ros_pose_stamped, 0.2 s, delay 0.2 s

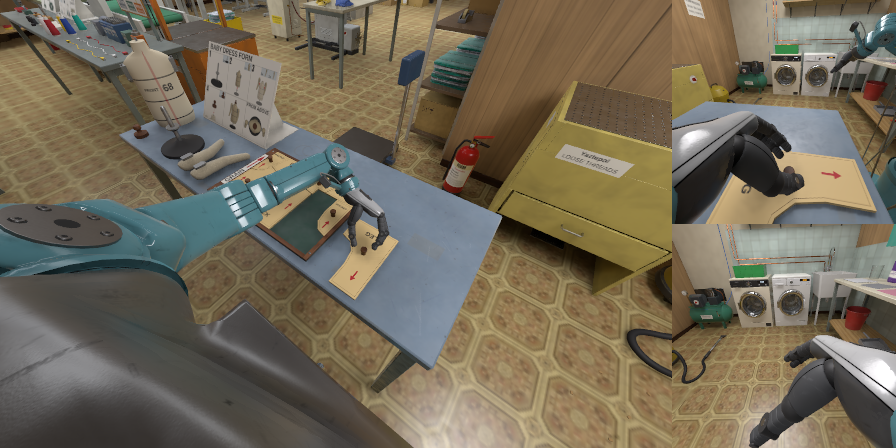R 294 -311 89, 64 -18 -75, -33 -94 -6, 96, tips 15 -12 123, 21 106 124, 4 106 125. L 458 210 51, -56 -31 -77, -48 88 0, 36, tips 15 -21 125, 22 -72 125, 4 -72 125. Base. Head 38 50. Camera 126 47 565, 50 39 -77, 61 -79 0
right_pose: {position: {x: 0.2937, y: -0.3113, z: 0.0887}, orientation: {x: 0.920, y: -0.168, z: 0.353, w: 0.033}}
right_gripper: {position: 0.0960}
right_thumb: {thumb_x: 0.0150, thumb_y: -0.0120, thumb_z: 0.1231}
right_index: {index_x: 0.0212, index_y: 0.1056, index_z: 0.1243}
right_middle: {middle_x: 0.0040, middle_y: 0.1063, middle_z: 0.1253}
left_pose: {position: {x: 0.4578, y: 0.2099, z: 0.0509}, orientation: {x: 0.230, y: -0.911, z: 0.086, w: 0.330}}
left_gripper: {position: 0.0362}
left_thumb: {thumb_x: 0.0154, thumb_y: -0.0209, thumb_z: 0.1248}
left_index: {index_x: 0.0215, index_y: -0.0721, index_z: 0.1254}
left_middle: {middle_x: 0.0039, middle_y: -0.0723, middle_z: 0.1252}
base: {forward: 0.0000, left: 0.0000, turn_left: 0.000}
head: {pan: 0.657, tilt: 0.880}

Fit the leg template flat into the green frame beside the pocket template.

left_pose: {position: {x: 0.4581, y: 0.2103, z: 0.0284}, orientation: {x: 0.228, y: -0.913, z: 0.080, w: 0.329}}
left_gripper: {position: 0.0179}
left_thumb: {thumb_x: 0.0154, thumb_y: -0.0317, thumb_z: 0.1243}
left_index: {index_x: 0.0215, index_y: -0.0631, index_z: 0.1254}
left_middle: {middle_x: 0.0039, middle_y: -0.0633, middle_z: 0.1252}
